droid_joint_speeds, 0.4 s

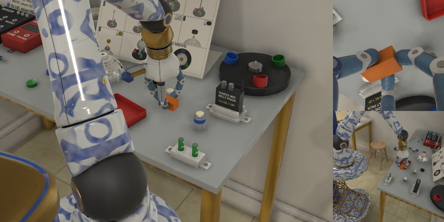R joints -52 33 -50 112 37 40 -36, 516 85 882, 18 -1 -98, 94 29 17, 24, tips 0 -21 146, 16 9 145, -18 9 146. Torso joints 485. Base. Camera -333 -242 1507, 75 29 -59, 35 -94 -1

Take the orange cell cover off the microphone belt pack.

[0.22, 0.22, 0.33, 0.10, 0.31, -0.33, -0.22, 0.94, 0.000, 0.006, -0.004, -0.007, -0.003, -0.004, 0.006, -0.004, -0.005, 0.001, 0.000, 0.000, 0.000]
